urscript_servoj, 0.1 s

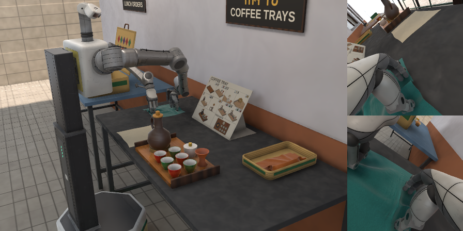R joints 86 16 -129 64 7 14 92, 652 96 17, 0 -2 -100, 25 97 -2, 72, tips 11 7 134, 26 95 135, 6 95 135, -11 44 71. L joints 63 55 -99 90 -53 37 92, 495 150 16, 0 2 -100, 24 97 2, 56, tips 13 -15 134, 25 -87 135, 7 -86 135, -11 -44 71. Torso joints 784. Base. Camera -568 -1825 828, 50 79 -36, 84 -55 -4
servoj([1.4965, 0.2826, -2.2521, 1.1214, 0.1226, 0.2364, 1.6044]) # right
rq_move(77) # right
set_thumb([0.011, 0.007, 0.134]) # right
set_index([0.026, 0.095, 0.135]) # right
set_middle([0.006, 0.095, 0.135]) # right
set_ring([-0.011, 0.044, 0.071]) # right
servoj([1.0983, 0.9567, -1.7366, 1.5711, -0.9234, 0.6410, 1.6119]) # left
rq_move(118) # left
set_thumb([0.013, -0.015, 0.134]) # left
set_index([0.025, -0.087, 0.135]) # left
set_middle([0.007, -0.086, 0.135]) # left
set_ring([-0.011, -0.044, 0.071]) # left
set_torso([0.784])
set_base([0.000, 0.000, 0.0000])

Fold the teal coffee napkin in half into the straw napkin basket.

servoj([1.4966, 0.2813, -2.2539, 1.1193, 0.1234, 0.2384, 1.6052]) # right
rq_move(85) # right
set_thumb([0.011, 0.009, 0.134]) # right
set_index([0.026, 0.091, 0.135]) # right
set_middle([0.007, 0.091, 0.135]) # right
servoj([1.0992, 0.9543, -1.7398, 1.5683, -0.9269, 0.6391, 1.6145]) # left
rq_move(128) # left
set_thumb([0.014, -0.019, 0.134]) # left
set_index([0.025, -0.084, 0.135]) # left
set_middle([0.007, -0.083, 0.135]) # left
